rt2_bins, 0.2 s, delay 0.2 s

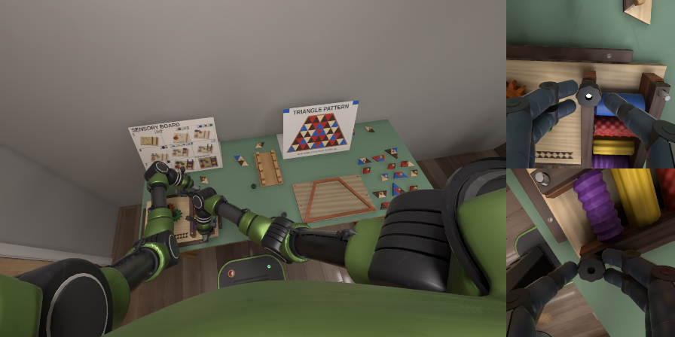R 328 154 81, 0 0 -100, 94 -35 0, 25, tips 0 -22 145, 12 20 146, -12 20 146. L 522 242 93, -1 1 -100, -5 -100 -1, 27, tips 0 23 145, 12 -21 146, -12 -22 146. Base. Camera 100 -7 1025, 48 -8 -88, -16 -99 0

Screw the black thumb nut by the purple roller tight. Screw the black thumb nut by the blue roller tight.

0 128 128 128 128 127 39 245 128 141 122 128 119 125 128 119 125 127 128 127 128 128 74 213 128 126 128 128 128 128 128 130 128 128 128 128
